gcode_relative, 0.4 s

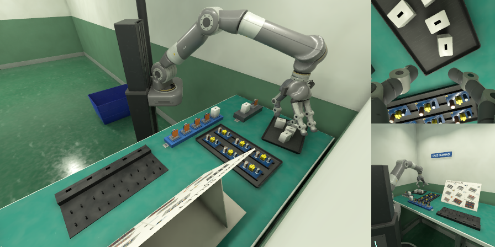R 627 -367 129, 0 -3 -100, 35 -94 3, 47, tips 0 -36 175, 30 118 163, 0 34 178, -30 123 158. Base. Camera 190 -987 564, 0 80 -61, 100 0 0

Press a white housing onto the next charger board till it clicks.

G91 G1 X26.7 Y-15.0 Z-43.4 A0.1 B-0.1 C8.1 S47.0
M100 (index) 0.0 -1.5 1.2
